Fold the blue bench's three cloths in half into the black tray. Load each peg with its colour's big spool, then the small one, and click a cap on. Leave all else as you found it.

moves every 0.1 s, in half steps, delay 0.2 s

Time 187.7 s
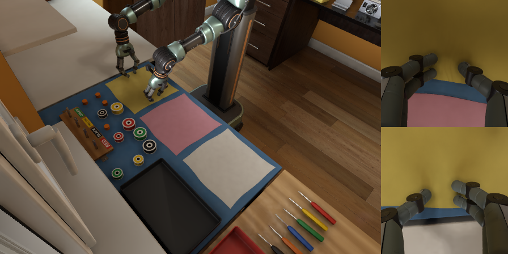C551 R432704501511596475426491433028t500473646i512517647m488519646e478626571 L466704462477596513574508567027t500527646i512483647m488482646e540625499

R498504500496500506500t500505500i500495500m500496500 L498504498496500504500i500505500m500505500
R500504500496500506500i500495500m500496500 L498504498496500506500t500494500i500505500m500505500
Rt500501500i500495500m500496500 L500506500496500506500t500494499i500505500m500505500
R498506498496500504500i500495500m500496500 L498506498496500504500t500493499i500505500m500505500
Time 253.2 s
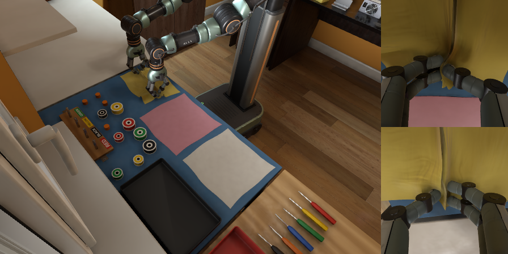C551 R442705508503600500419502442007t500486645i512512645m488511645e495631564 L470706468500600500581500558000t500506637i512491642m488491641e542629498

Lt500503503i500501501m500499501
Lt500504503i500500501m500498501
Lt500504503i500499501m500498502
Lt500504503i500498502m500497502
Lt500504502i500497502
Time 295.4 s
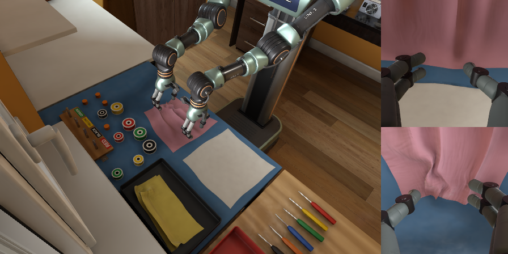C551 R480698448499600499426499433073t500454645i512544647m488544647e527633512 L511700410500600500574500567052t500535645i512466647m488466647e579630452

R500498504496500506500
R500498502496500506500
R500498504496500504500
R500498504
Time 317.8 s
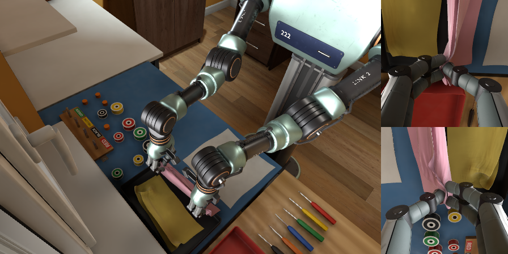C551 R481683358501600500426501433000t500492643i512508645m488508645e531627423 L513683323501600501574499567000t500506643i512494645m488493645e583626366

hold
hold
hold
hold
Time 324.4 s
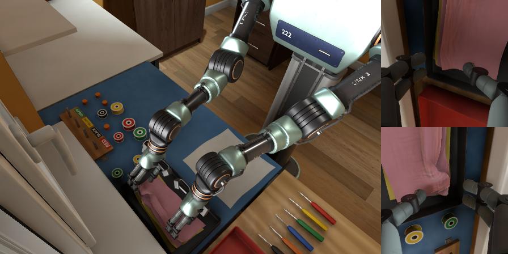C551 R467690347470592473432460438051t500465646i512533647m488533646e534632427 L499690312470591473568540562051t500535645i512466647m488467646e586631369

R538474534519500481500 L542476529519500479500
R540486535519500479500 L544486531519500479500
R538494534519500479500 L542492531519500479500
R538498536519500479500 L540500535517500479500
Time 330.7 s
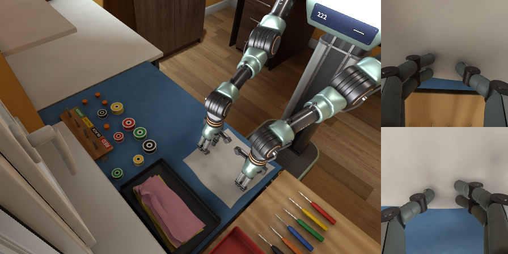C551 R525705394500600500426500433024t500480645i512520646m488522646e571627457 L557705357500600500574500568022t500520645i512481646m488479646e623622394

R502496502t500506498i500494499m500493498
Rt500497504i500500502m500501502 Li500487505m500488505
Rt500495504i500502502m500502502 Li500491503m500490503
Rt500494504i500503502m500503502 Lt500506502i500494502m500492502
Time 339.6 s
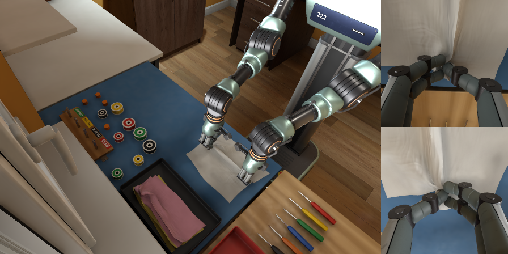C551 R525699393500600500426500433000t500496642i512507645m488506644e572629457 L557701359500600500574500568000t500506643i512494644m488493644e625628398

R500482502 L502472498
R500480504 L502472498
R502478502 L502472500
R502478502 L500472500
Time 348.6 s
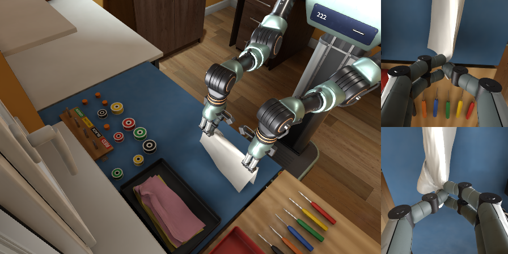C551 R523677392500600500426500433000t500496642i512507645m488506644e572626455 L556676357500600500574500568000t500506643i512494644m488493644e623626399

hold
B506500500
B516499500
B529498500
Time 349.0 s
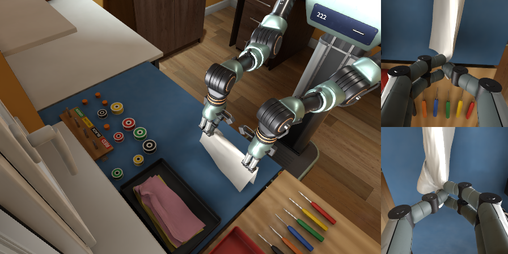C551 R523676392500600500426500433000t500496642i512507645m488506644e572626455 L556676357500600500574500568000t500506643i512494644m488493644e623625399

R496504498500500500500 B539498499
B547497499
R498502500 B552497499
B555497500
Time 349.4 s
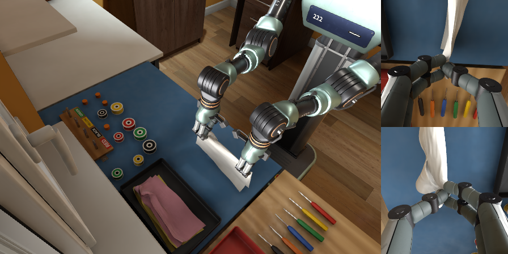C551 R515676386500600500426500433000t500496642i512507645m488506644e563626448 L548676351500600500574500567000t500506643i512494644m488493644e615625392

L504496504 B553497500
B551497500
B546497499
B539498499
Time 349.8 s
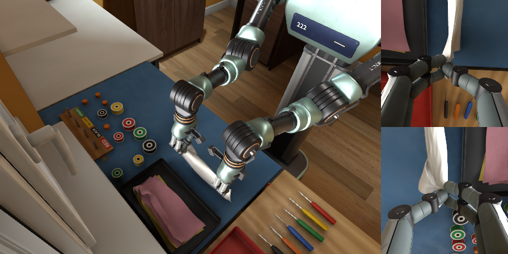C551 R497677371500600500426500433000t500496642i512507645m488506644e546626434 L529677336500600500574500567000t500506643i512494644m488493644e597625378

B529498500
B517499500
hold
hold
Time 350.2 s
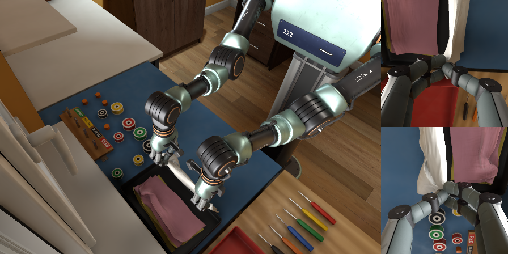C551 R483677360500600500426500433000t500496642i512507645m488506644e533627424 L515677325500600500574499567000t500506643i512494644m488493644e584626367

hold
hold
hold
hold
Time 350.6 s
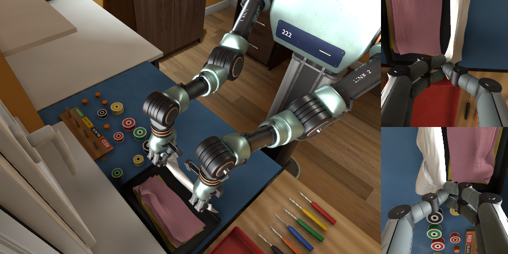C551 R483676360500600500426500433000t500496642i512507645m488506644e532627423 L515676325500600500574500567000t500506643i512494644m488493644e583626366

hold
hold
hold
hold
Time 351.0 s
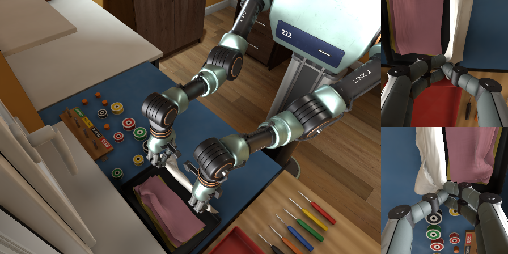C551 R482677359500600500426500433000t500496642i512507645m488506644e531626423 L514677324500600500574500567000t500506643i512494644m488493644e582625366

hold
hold
hold
hold
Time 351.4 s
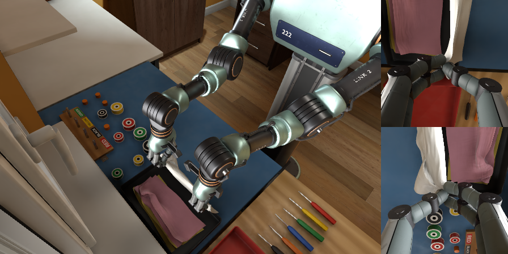C551 R483676360500600500426500433000t500496642i512507645m488506644e531627423 L515676325500600500574500567000t500506643i512494644m488493644e582625366

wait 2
R500500500 L500500500
R496502498498500502500 L498502496498500502500
R492504494496500506500 L495504492496500506500
R491508489494498508500 L491508487494500508500
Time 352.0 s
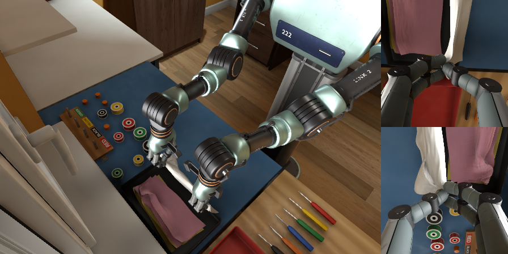C551 R483677359500600500426500433000t500496642i512507645m488506644e531626423 L514677325500600500574500567000t500506643i512494644m488493644e582625366

R489508487494498508500 L489508485494500508500
R487510489494500508500 L489510485494500508500
R487510489491500509500 L491510487491500509500
R489512489491500509500 L491512487491500509500
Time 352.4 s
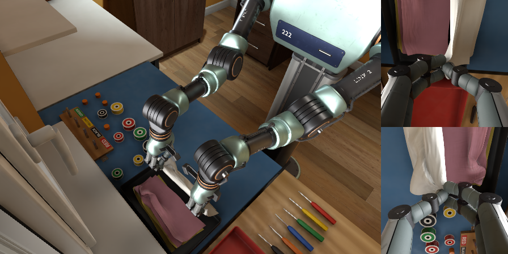C551 R480678357496600496426494433000t500496642i512507645m488506644e531626423 L512678322496600496574506567000t500506643i512494644m488493644e583625366

R489510489491500509500 L489512487491500509500
R489510489492500507500 L489510487491500509500
R487512489491500509500 L489512487491500509500
R487514489491500509500 L489512487491500509500
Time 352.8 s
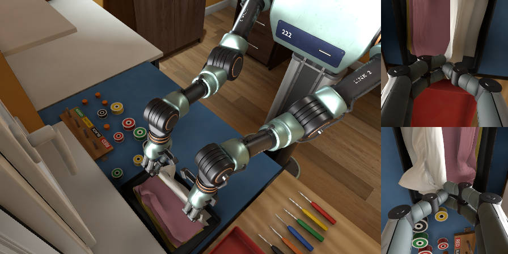C551 R477681354490599490427486433000t500496642i512507645m488506644e532627423 L509681319489599491573514567000t500506643i512494644m488493644e583626366

R489514489491500509500 L491512489491500509500
R489512491493500510500 L491512489492500507500
R492508496494500508500 L493508492494500506500
R496504498 L496504496496500506500
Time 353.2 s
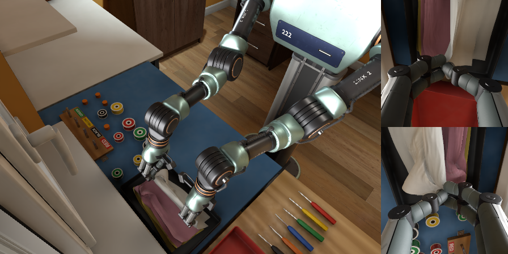C551 R474684351483597484428477435000t500496642i512507645m488506644e532628424 L506684316483597485572523566000t500506643i512494644m488493644e584628366

R498502500498500502500
L502498500
hold
hold
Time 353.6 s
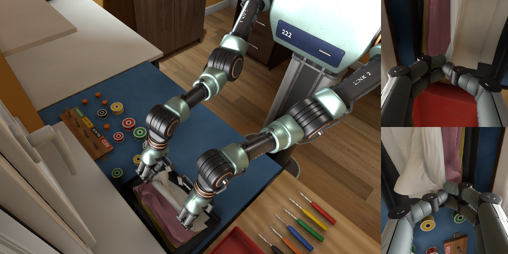C551 R472686350480596482429473435000t500496642i512507645m488506644e532629424 L504686315479596482571527565000t500506643i512494644m488493644e585629367

L504498502
R504496504 L506498504500500498500
L509496509502500496500
R506496506502500498500 L511496511504500494500
R506496506 L513496513506500494500
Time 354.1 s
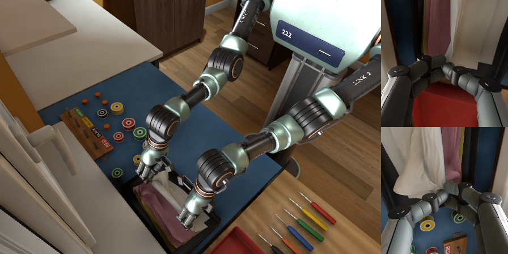C551 R472686350480596482429473435000t500496642i512507645m488506644e533629424 L505686315480596482571527565000t500506643i512494644m488493644e585629367

R504496504502500498500 L513496511504500494500
R506496504502498498500 L513496511504500494500
R506494506502500498500 L513496513504500494500
R506496506502500496500 L513496513504500494500
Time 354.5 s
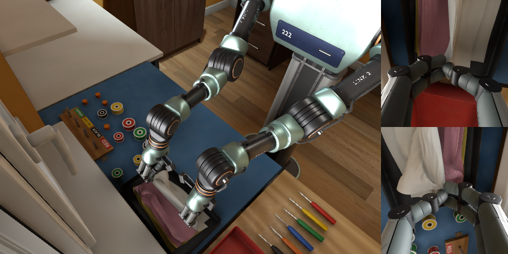C551 R473686350481597483428475435000t500496642i512507645m488506644e532629424 L507686317484598485572522566000t500506643i512494644m488493644e585629367

R504496506 L513498513504500494500
R504496506502500498500 L513498513506500494500
R504496506504500498500 L511496513506500494500
R504496504 L509496509
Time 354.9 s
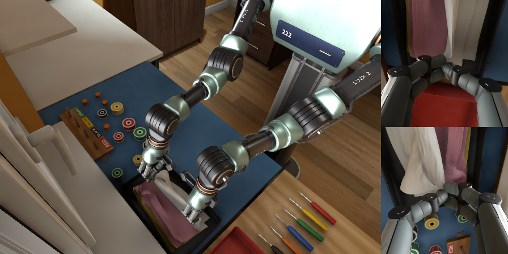C551 R474685351484597484428477434000t500496642i512507645m488506644e532629424 L509686319488599489573517566000t500506643i512494644m488493644e585629368

L508498506502500498500
hold
hold
hold
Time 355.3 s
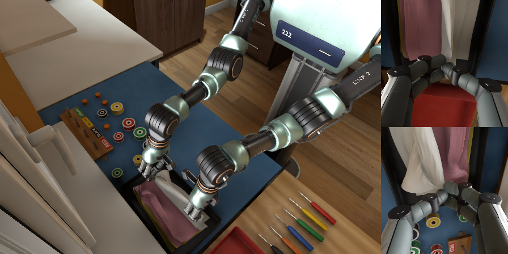C551 R474685352484598486428479434000t500496642i512507645m488506644e532628424 L511686321490599492573513567000t500506643i512494644m488493644e585629368

R502494502500500498500 L502494500500500498500
R502492502 L502488500
R502488504502500498500 L504482502502500498500
R504484506504500498500 L504478504504500496500
R504482504504500498500 L506478504504500494500
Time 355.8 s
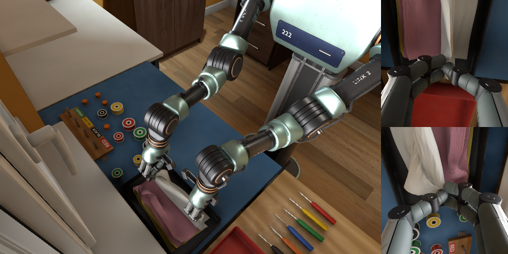C551 R474685351485598486428480434000t500496642i512507645m488506644e531628424 L511685321492599492573511567000t500506643i512494644m488493644e584628367

R506484504502500496500 L506480502504500496500
R506486506502500496500 L506484504504500496500
R506488506502500498500 L508486506504500496500
R506492506502500498500 L509490509504500494500
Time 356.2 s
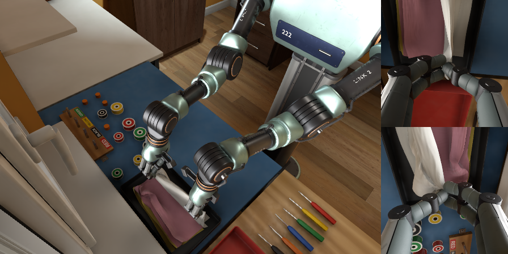C551 R475682352487599488427483434000t500496642i512507645m488506644e531626423 L511681322494600495574507567000t500506643i512494644m488493644e583626366

R508494506502500496500 L511492511
R507494508502500496500 L515494513502500496500
R507496508502500498500 L517496515504500496500
R507498508502500498500 L513496513
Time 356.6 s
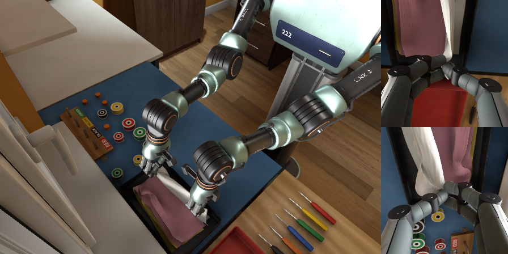C551 R476681353490599490427486433000t500496642i512507645m488506644e531626423 L513679323498600498574503568000t500506643i512494644m488493644e582625366

L509496509502500498500
L506498504
hold
R502496502
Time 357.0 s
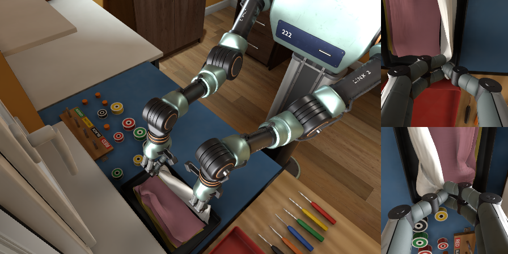C551 R477680354491599491427488433000t500496642i512507645m488506644e531626423 L515679326499600500574500568000t500506643i512494644m488493644e583627367

hold
hold
hold
hold
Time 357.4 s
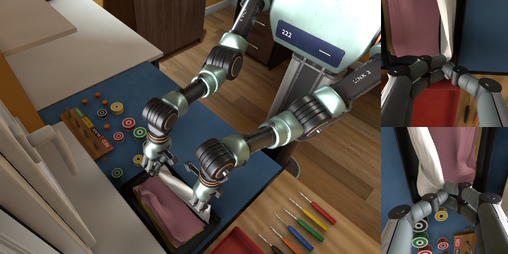C551 R477680354491599491427488433000t500496642i512507645m488506644e531626423 L515679326500600500574500568000t500506643i512494644m488493644e583627367

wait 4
R500500502500500502500 L502500500498500500500
R498502500498500504500 L500502498498500502500
R494506498496500504500 L496508496496500504500
R492508496496500506500 L494512494494500506500
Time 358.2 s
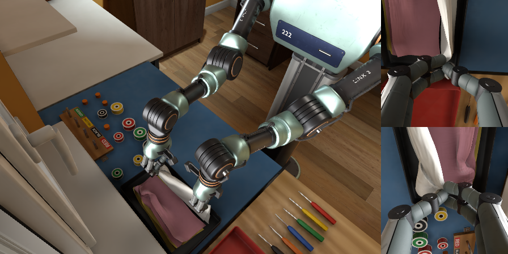C551 R477681354491599491427487433000t500496642i512507645m488506644e531626423 L515679325500600500574500568000t500506643i512494644m488493644e583627367

R490508493496500508500 L493512492494502508500
R490510493494500508500 L491512489494502508500
R492510494494500506500 L491510489494500508500
R492510494496500506500 L491510489494500508500
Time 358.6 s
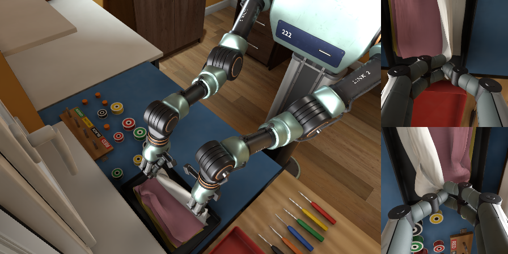C551 R475683352487598488427482434000t500496642i512507645m488506644e531627423 L513682324495600496574506567000t500506643i512494644m488493644e584628368

R492510494496500506500 L493510490492500507500
R492510496494500506500 L493512490491500509500
R494510498494500506500 L493512492491500509500
R494510496496500506500 L493512492491500509500
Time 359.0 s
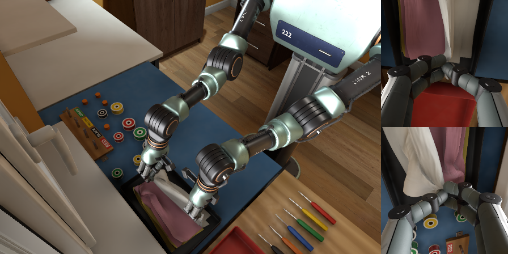C551 R473686350483597484428477434000t500496642i512507645m488506644e531627423 L510685321490599491573514567000t500506643i512494644m488493644e584629368

R494512496496500506500 L491512491491500509500
R494510496494500508500 L493512492494500508500
R494514496494500508500 L493514492494500508500
R494512496494500506500 L493514492491500509500
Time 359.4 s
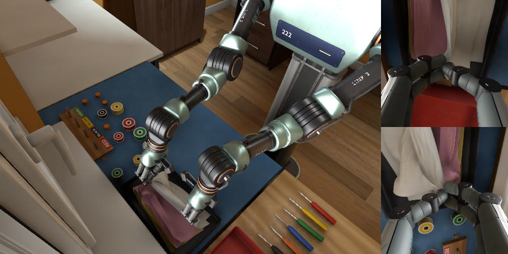C551 R471688349479596481429471435000t500496642i512507645m488506644e532628424 L508688319483597485572522566000t500506643i512494644m488493644e586631369

R494512498496500506500 L495514492491500509500
R494512498496500506500 L493512492492500507500
R496512496494500506500 L493512492492500507500
R496512498494500506500 L493514492494500508500
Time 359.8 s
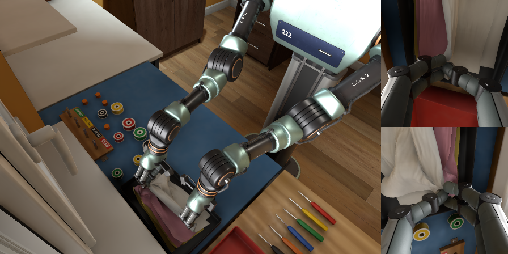C551 R470691347475594477431466437000t500496642i512507645m488506644e532630425 L506691317478595480570530564000t500506643i512494644m488493644e587633370

R496512498496500508500 L495516492494500508500
R496512498496500508500 L495514492491500509500
R496512496494500508500 L495514492491500509500
R496512498494500508500 L495512492494500508500
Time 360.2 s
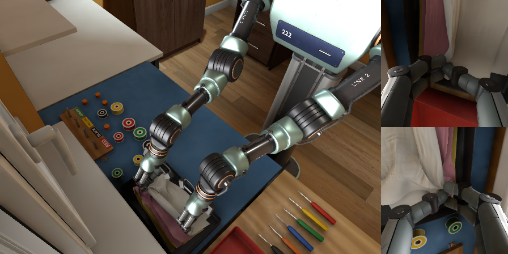C551 R468695346470592473432460438000t500496642i512507644m488506644e533631425 L503695314473593475569537563000t500506643i512494644m488493644e587633370

R498508500496500506500 L496510494496500506500
R500504502 L498506496
R500500502498500502500 L502500500498500502500
hold
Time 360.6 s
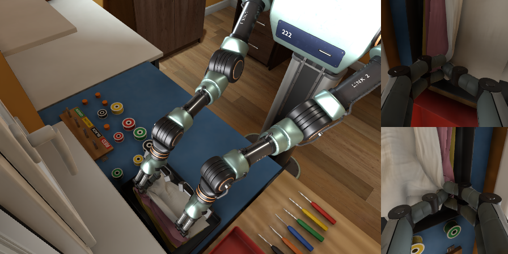C551 R467697345467589470434455440000t500496642i512507644m488506644e534632426 L502698313468590471566543561000t500506643i512494644m488493644e588635370

L504498502
R502496502 L502498500
hold
hold
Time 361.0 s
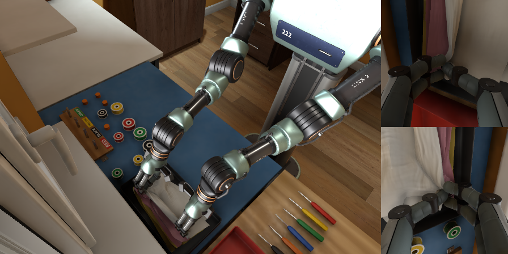C551 R467697345466589469434454440000t500496642i512507644m488506644e534633427 L502698313468590471566544561000t500506643i512494644m488493644e589635371

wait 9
Lt500477485i500518491
Rt500513492i500489495m500491495 Lt500485491i500510495m500510495
R502496502t500495500i500504500m500506500 L502496502t500503499i500495500m500496500
Rt500482503i500515502m500516502 Lt500516502i500484502m500485502
Rt500480503i500517502m500517502 Lt500519503i500482503m500483503
Ri500515502 L502496502t500517503
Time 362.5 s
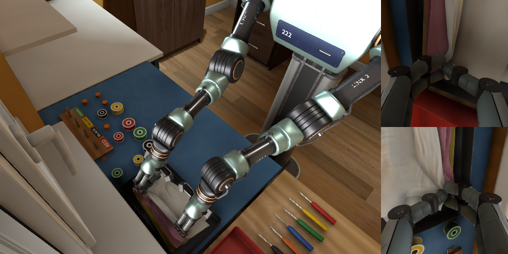C551 R467697345466589469434454440000t500495642i512507645m488507644e534633427 L502698312468590471566544561000t500506643i512494644m488492644e589635371

Rt500493501i500507501 Lt500507501i500494501m500494501
Ri500502500m500502501
R502496502
R502494502 L502496502
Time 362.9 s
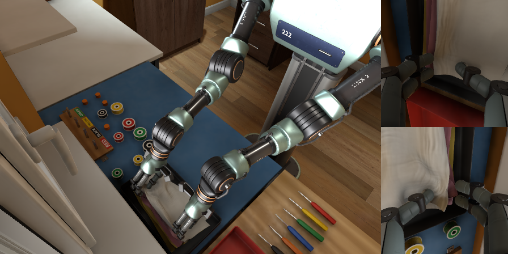C551 R467697345466589469434454440030t500476645i512523647m488523646e534633427 L502698312468590470566544561030t500524645i512477647m488477647e589635371

R502492502 L502492502
R502492502 L502490502
R502492502 L502492500
R504492502 L502494500
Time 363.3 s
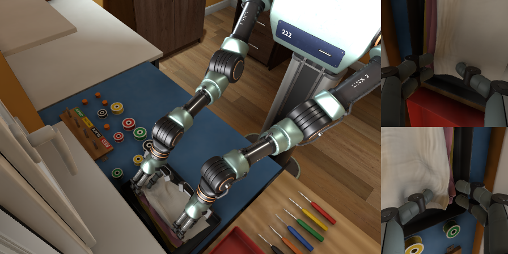C551 R467697345466589469434454440031t500475646i512523646m488523647e534633427 L502697312468590470566544561030t500524645i512477647m488477647e589635371

hold
R502496502 L504496502
hold
hold
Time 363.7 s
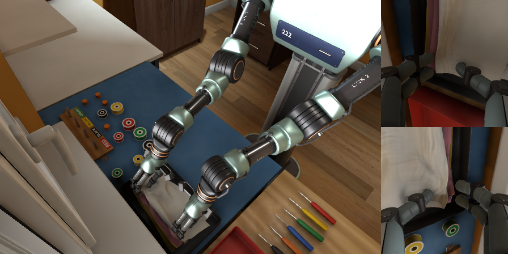C551 R467696345466589469434454440031t500475646i512523646m488523647e535633427 L502696312468590471566544561030t500524645i512477647m488477647e589635371

hold
R502492502t500496500i500504500m500504500 L502490502t500504500i500496500m500496500
R502484502500500498500t500489500i500511500m500511500 L502484502500500498500t500511500i500489500m500489500
R504474504502500496500t500490500 L504476502502500496500
R506466506506500494500 L504468504504500494500
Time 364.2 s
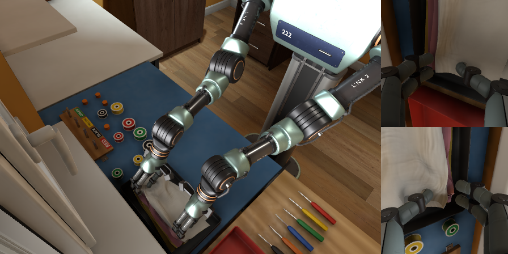C551 R467695345466589469434454440032t500475646i512524646m488524647e535633427 L502696312468590471566544561031t500525645i512477647m488476647e589635371

R510466507506500492500 L508466506506500494500
R511470511509500491500 L509470509508500493500
R517474517511500489500 L515474513511500489500
R521474519511500487500 L521474517513500487500
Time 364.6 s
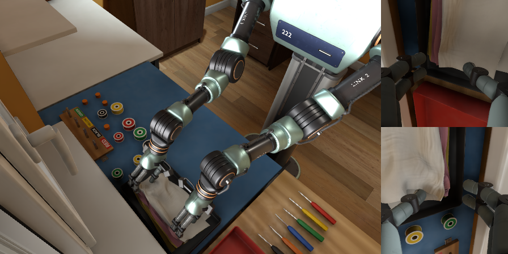C551 R468689346470591472433459439051t500465646i512534647m488534647e534632426 L503690313471592473568540562051t500535645i512467647m488466647e588634371

R525480524513500485500 L525478520513500485500
R524484526515500485500 L527484522513500485500
R524490526513500487500 L525492522513500485500
R524494526513500487500 L525496520515500485500
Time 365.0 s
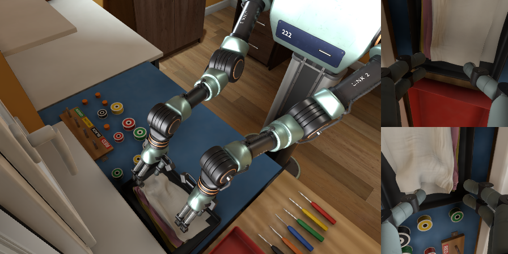C551 R472685350479596480429471436052t500465646i512534647m488534647e534631425 L507686316480596481571528565052t500535645i512466647m488466647e586632370

R522498525513500487500 L525496520515500485500
R521496523511500487500 L525498520513500485500
R517498519509500491500 L519496515509500489500
R511498513506500494500 L513498511506500494500
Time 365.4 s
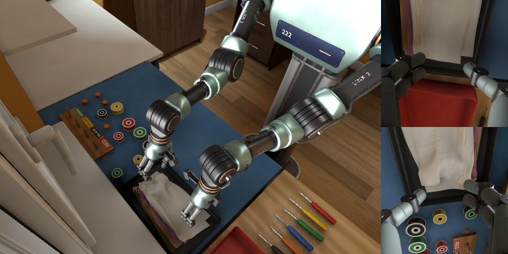C551 R477684355488599490427484433052t500465646i512534647m488534647e533630425 L512685321490599492573513567052t500535645i512466647m488466647e585630368

L508498506
R504498504
hold
hold
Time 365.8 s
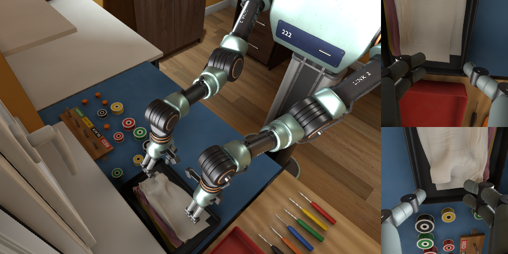C551 R479684358493600494426491433052t500465646i512534647m488534647e533629424 L514685323496600497574506567052t500535645i512466647m488466647e585629367

L500498500498504500500t500504500i500496500m500496500
L498498500498508502500t500512500i500487500m500488500
L494498500498514504500t500520500i500479500m500480500
L490498497496520506500t500523500i500474499m500474499
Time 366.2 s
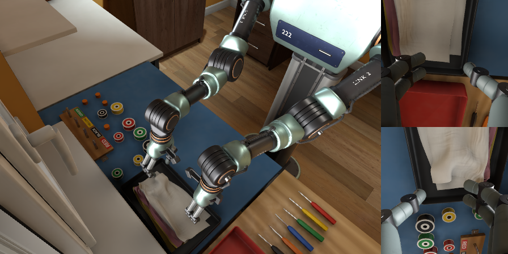C551 R480684358493600494426491433052t500465646i512534647m488534647e533630425 L514685323496600496574506567053t500536645i512466647m488465647e585629367

L488500497496524508500t500527500i500473499m500475500
L488500497496526508500t500520501i500480500m500479500
L488500497496524508500i500488499m500486499
L488500497496524506500t500507499i500495499
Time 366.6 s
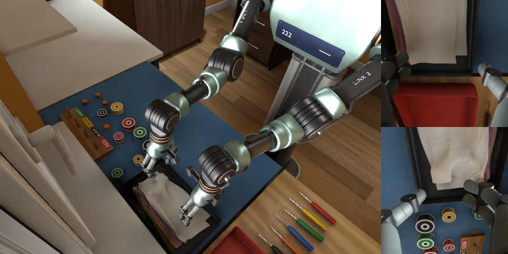C551 R479684358493600494426491433052t500465646i512534647m488534647e533630425 L512685322491599495583510556104t500561646i512439647m488440647e585629368

L488502495496524506500i500498500m500498500
L488500495498526508500t500502499
L486502495498526508500
L486504495498526508500
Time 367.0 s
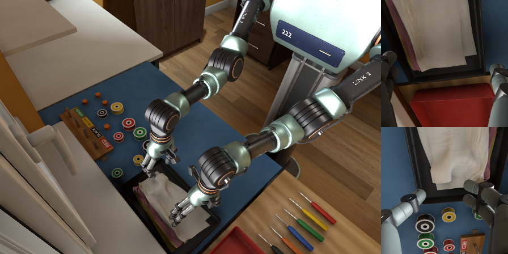C551 R479684358493600494426491433052t500465646i512534647m488534647e533630425 L509686321486599494591516539126t500575646i512427646m488426646e585629367

L484506495497528510500
L482508493497530510500
L482512493499528510500
L486514495500526508500
